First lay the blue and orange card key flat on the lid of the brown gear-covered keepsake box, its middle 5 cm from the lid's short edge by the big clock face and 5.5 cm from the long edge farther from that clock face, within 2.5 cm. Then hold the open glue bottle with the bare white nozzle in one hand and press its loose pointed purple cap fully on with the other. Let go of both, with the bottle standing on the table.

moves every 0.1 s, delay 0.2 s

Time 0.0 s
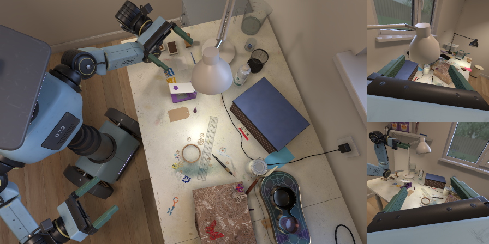C574 R446679252575507566562458434110e371740200 L499667355576508435435507424110e462735406

hold
R500503500 L500503500
R500510500e500510500 L500510500e500510500
R500518500e501518500 L500518500e500518500
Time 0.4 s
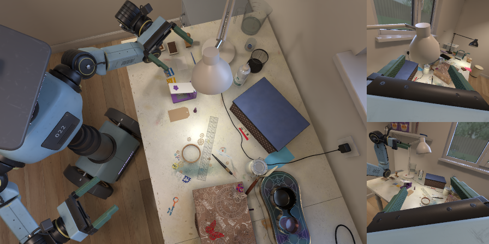C574 R446679252575507566562458434110e371740200 L499667355576508435435507424110e462735406

R501524500e499523500 L501523500e500523499
R500524500e498524501 L500524500e498525498
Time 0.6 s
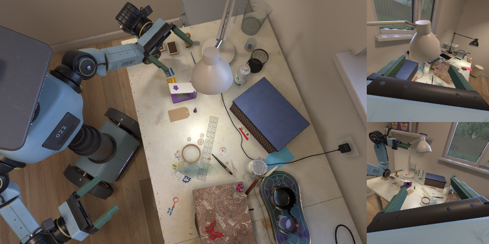C574 R446684252575507566562458434110e370744201 L499672355576508435435507424110e461740406

R500522500e499522501 L500523500e499523499
R500516500e503517499 L500517500e502516502
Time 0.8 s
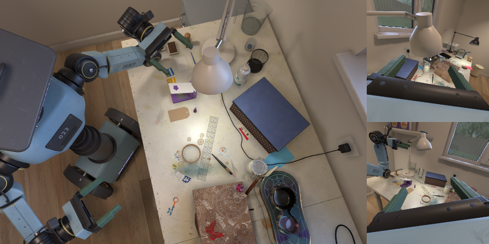C574 R446688252575507566562458434110e370746201 L499676355576507435435507425110e461743406

R500508500e504509498 L500508500e503507504
hold
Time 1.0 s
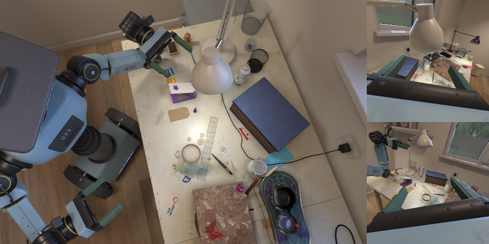C574 R446692252575507566562458434110e370751201 L499680355576507435435507424110e461748405

hold
hold
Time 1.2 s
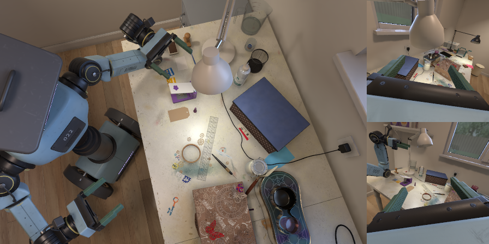C574 R446693252575507566562458434110e371754200 L499681355576508435435507424110e462750406

hold
R504507499497501501495
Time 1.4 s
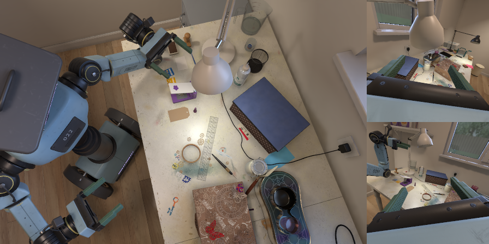C574 R446693252575507566562458434110e371754200 L499681355576507435435507424110e462749407

R509514497494502502484
R515521495491504504500
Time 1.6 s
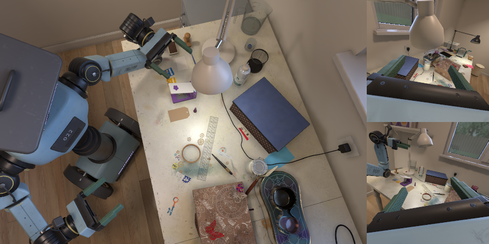C574 R447694252575509566562457434108e371754200 L499681355576507435435507424110e462750406

R519528494488505505489
R522532492485506506500
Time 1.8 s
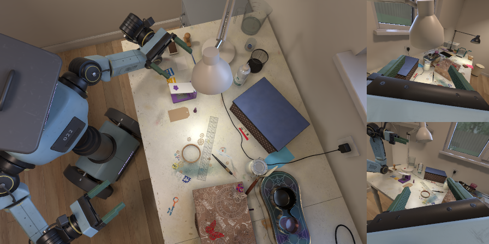C574 R449697251576512564562455435094e370753200 L499681355576508435435507424110e462750406

R523534491484507507489
R523534491484507507500
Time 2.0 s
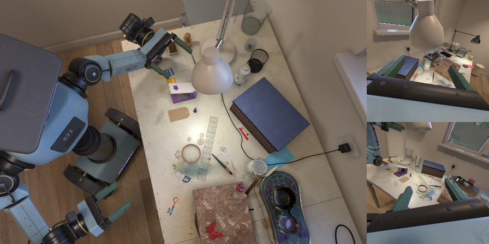C574 R455705249578525558561451438083e371751199 L499681355576508435435507424110e462750406

R523533491484507507489
R522533491484507507500
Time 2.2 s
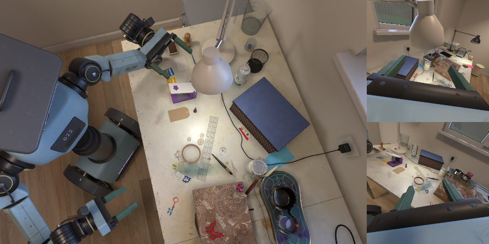C574 R458711248579533552561447440072e371750198 L499681355576508435435507424110e462750406

R522533491484507506488
R521532491484507506500
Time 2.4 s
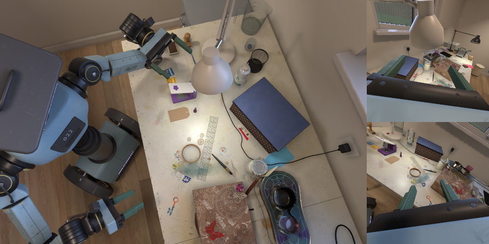C574 R463718246579543543561444444061e373749198 L499681355576508435435507424110e462750406

R521532491484507507489
R521531491483507507500
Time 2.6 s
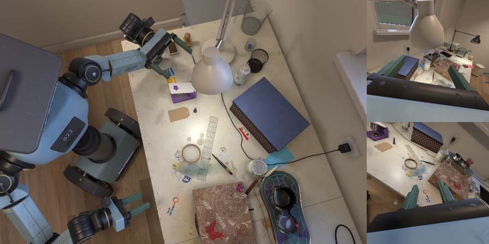C574 R469727243579553531561439449048e376747198 L499681355576508435435507424110e462750406

R521531491483507507489
R521532490484507507500e518499510
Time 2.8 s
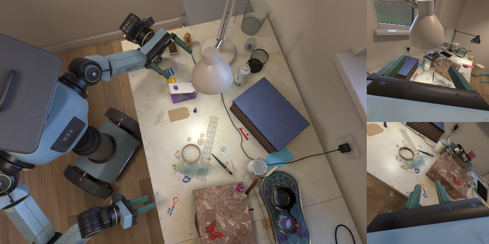C574 R474734241577560520562436454037e380746199 L499681355576508435435507424110e462750406

R522532490484506506489
R522532490484506506500
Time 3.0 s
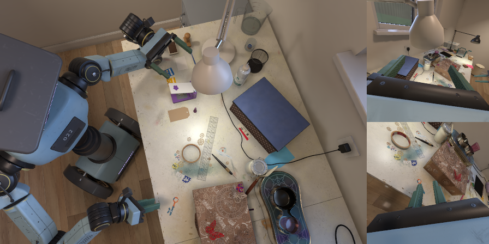C574 R477739240575565511563435457026e382745200 L499681355576508435435507424110e462750406

R521531490484507506493
R519529492485507506500
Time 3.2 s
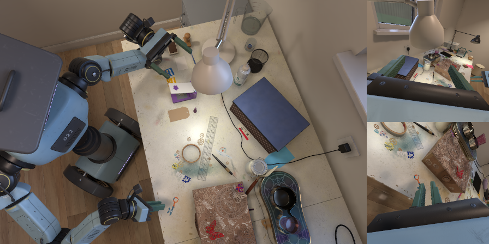C574 R483748237571570497565433464015e388745204 L499681355576508435435507424110e462750407

R518526492487506506495
R514520494490504504500
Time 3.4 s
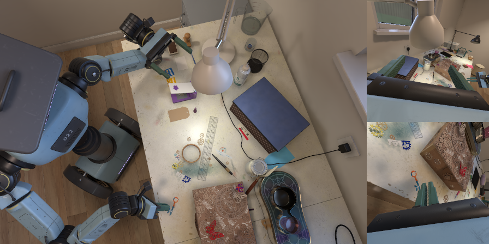C574 R486753235569572488566432467005e390744205 L499681355576508435435507424110e462750407

R509514496493503503500
R505506498
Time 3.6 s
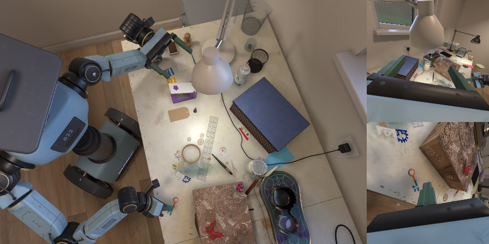C574 R490758234565573479567432471000e394744208 L499681355576508435435507424110e462750407

R502502499
hold
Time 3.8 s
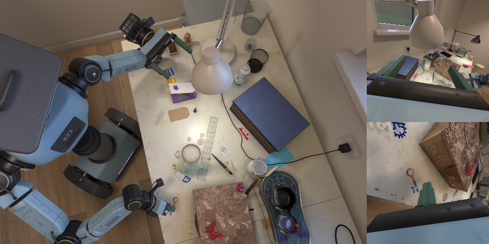C574 R492761233563573474568432473000e396743210 L499681355576508435435507424110e462750407

hold
R501508498
R502516496
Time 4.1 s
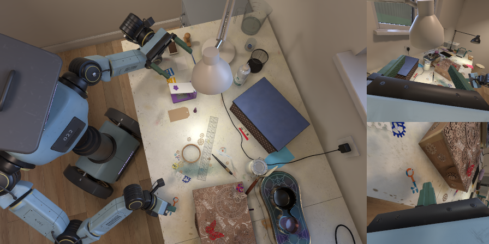C574 R492761233563573474568432473000e396743210 L499681355576508435435507424110e462750407

R503520494
R503520495
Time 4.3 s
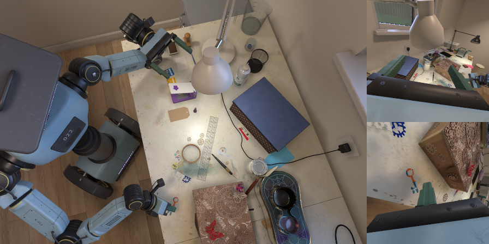C574 R492762233563573474568432473000e396744210 L499681355576508435435507424110e462750407

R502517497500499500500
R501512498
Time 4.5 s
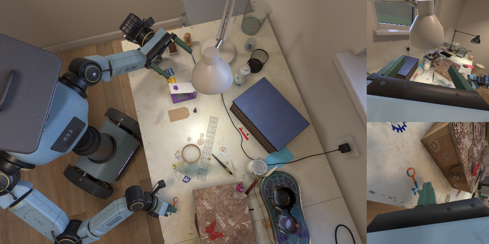C574 R493766231563573474568432473000e395745210 L499681355576508435435507424110e462750407

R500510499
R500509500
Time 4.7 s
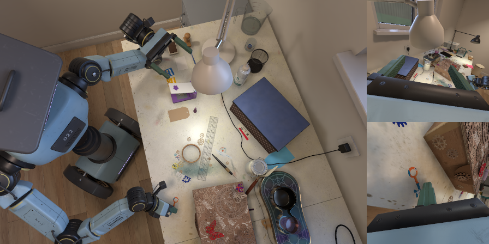C574 R493770231563573475568432473000e394747210 L499681355576508435435507424110e462750407

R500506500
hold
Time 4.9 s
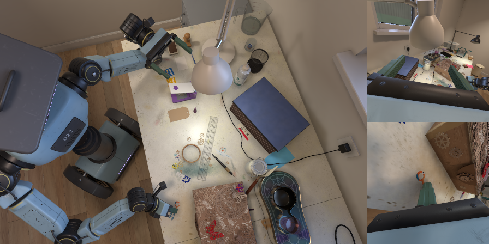C574 R493772230563573475568432473000e393748210 L499681355576508435435507424110e462750407

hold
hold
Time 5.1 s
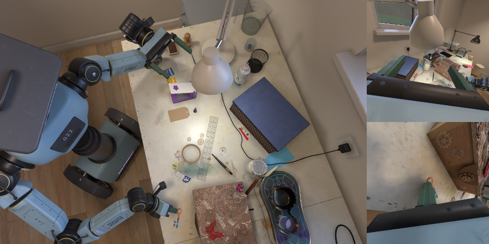C574 R493773230564573475568431473000e393748211 L499681355576507435435507424110e462750407

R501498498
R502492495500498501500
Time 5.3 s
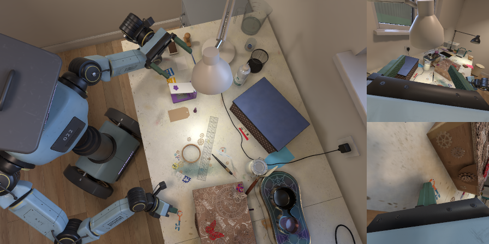C574 R493773230564573475568431474000e393748211 L499681355576507435435507424110e462750407

R506491488500493500500
R510494482500488500500
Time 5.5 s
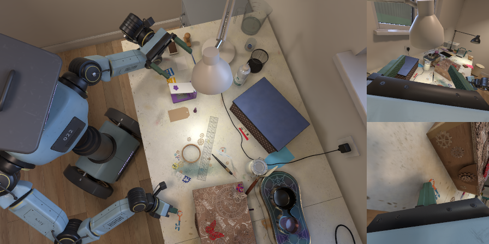C574 R493772230563573475568432474000e393748210 L499681355576508435435507424110e462750407

R512496477500486499500
R512497477501486499500
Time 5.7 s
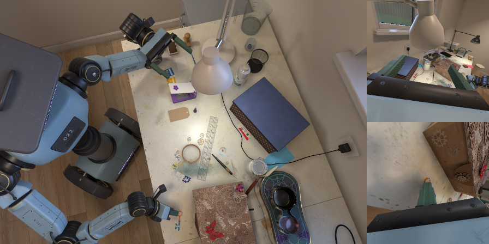C574 R495771227565573479570432478000e393746209 L499681355576507435435507424110e462750407

R510499480501488500500
R508500485500491500500
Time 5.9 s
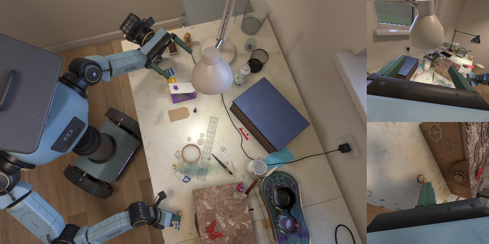C574 R498770221567573488572432487000e391743205 L499681355576508435435507424110e462750407

R505504491500494500500
R503506495
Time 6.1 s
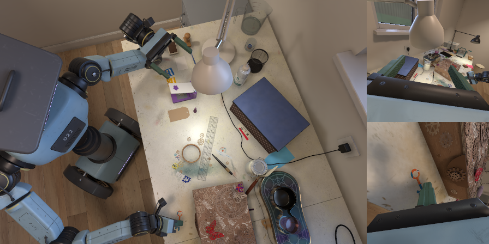C574 R500770218568573492573432491000e391742204 L499681355576508435435507424110e462750407

R501508498500499500500
R500509500
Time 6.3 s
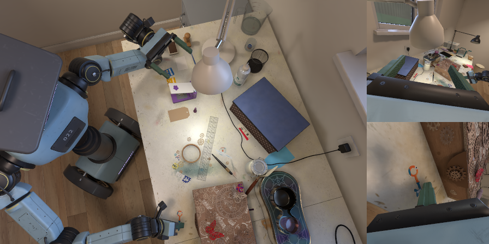C574 R500771216568573495573432494000e391741204 L499681355576508435435507424110e462750407

R500507500
hold
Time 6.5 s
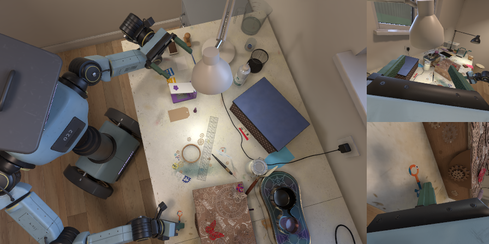C574 R501773216568573495573432495000e391741204 L499681355576508435435507424110e462750407

R500503500
hold
hold
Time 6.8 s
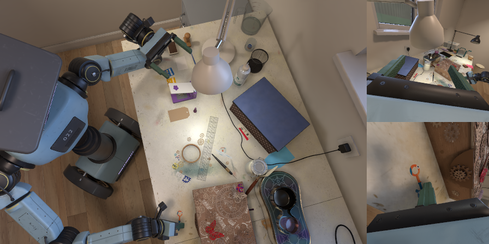C574 R501773216568573495573432495000e390742204 L499681355576507435435507424110e462750407

R498503500
R496504500
R493504500
R491505500e493506499
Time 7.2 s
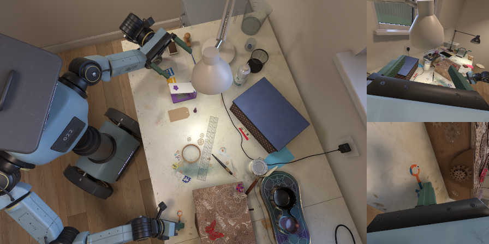C574 R501773216568573495573432495000e390742204 L499681355576508435435507424110e462750407

R489505500
R488505500
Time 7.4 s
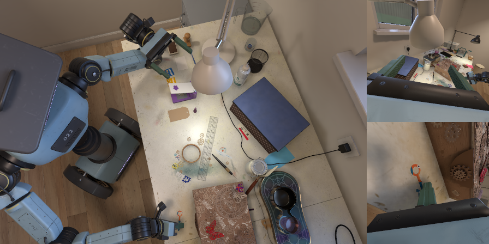C574 R499773216569572495572431495000e389743204 L499681355576508435435507424110e462750406

R487505500
R487505501
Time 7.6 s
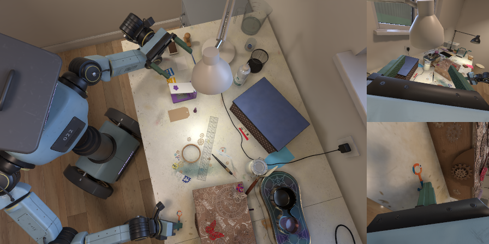C574 R498773216569572495572431495000e388743203 L499681355576507435435507424110e462750406

R487505501
R487505501
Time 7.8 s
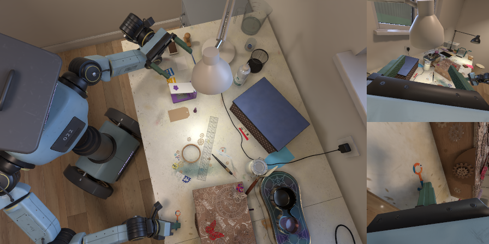C574 R496773216569572495572431495000e386744202 L499681355576507435435507424110e462750406

R487505500
R487505501
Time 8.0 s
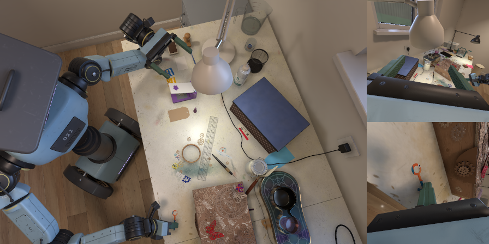C574 R494773216569572495572431495000e384744201 L499681355576507435435507425110e462750406

R486505501
R487505501
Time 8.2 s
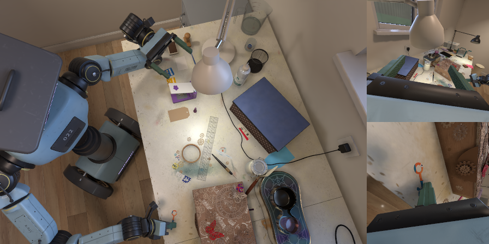C574 R492773216569572495572431495000e382745200 L499681355576508435435507424110e462750406

R487505501
R486505501
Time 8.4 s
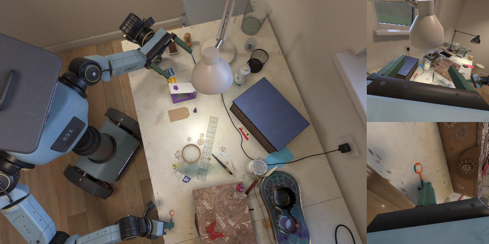C574 R489773217569572495572431495000e379745199 L499681355576507435435507424110e462750406

R486505500
R487505500
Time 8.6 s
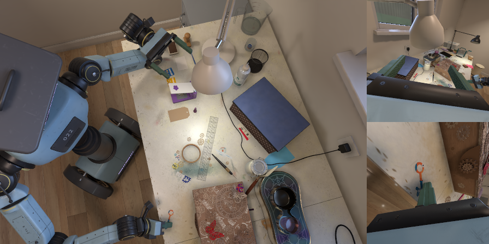C574 R487773217569572495572431495000e377745198 L499681355576508435435507424110e462750406

R488505500
R489505501
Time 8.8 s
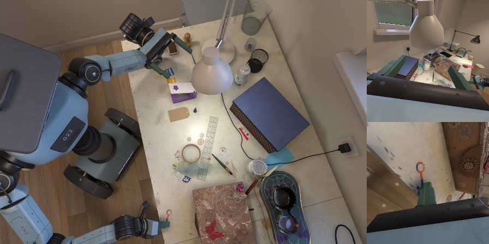C574 R485773217569572495572431495000e376746198 L499681355576507435435507424110e462750406

R492505501
R495505500
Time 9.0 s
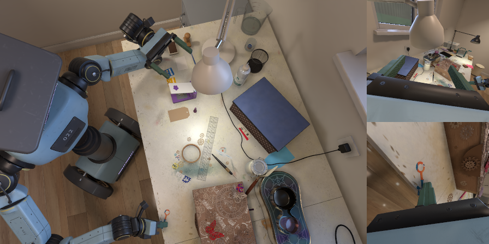C574 R483773217569572495572431495000e374746197 L499681355576507435435507424110e462750406

hold
hold
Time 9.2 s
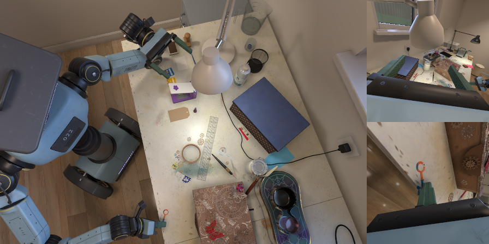C574 R481773217569572495572431495000e373746196 L499681355576507435435507424110e462750406

R495505500
R493505500
R493505500
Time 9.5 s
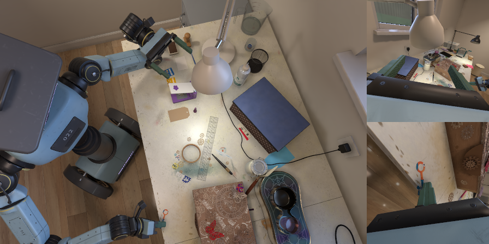C574 R481773217569572495572431495000e373746196 L499681355576507435435507424110e462750406

hold
hold
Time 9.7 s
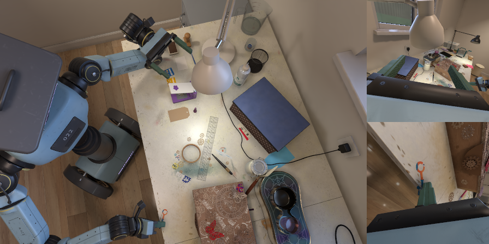C574 R480773217569572495572431495000e372746196 L499681355576507435435507424110e462750406

hold
R496499500500500500500
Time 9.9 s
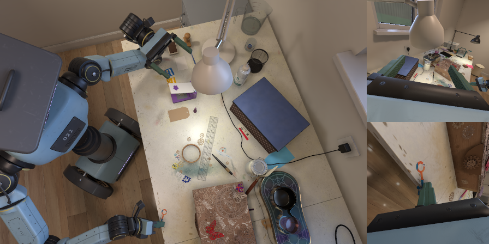C574 R480773217569572495572431495000e372746196 L499681355576507435435507424110e462750406

R494494500500499498510
R491490499499497493506
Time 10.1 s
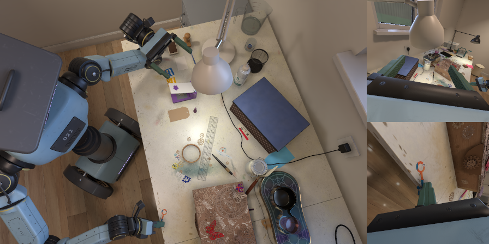C574 R480773217569572495572431495000e372746196 L499681355576508435435507424110e462750406

R489489499499495488506
R486492498500495484500
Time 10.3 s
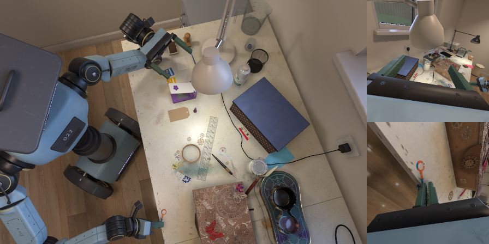C574 R478771217571570496570429496010e370746195 L499681355576508435435507425110e462750406

R487494498501495483510
R487496498501495482500
